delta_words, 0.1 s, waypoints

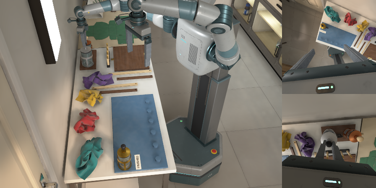R -441 1170 1884, 0 100 0, 12 0 99, 25. L -19 730 1068, 0 100 0, -56 0 83, 128. Base. Camera 1377, -1 67 74, 100 1 0

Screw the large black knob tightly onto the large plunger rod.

R right 1 down 4 cw 29 close 25 L right 0 tipaway 0 B500500500
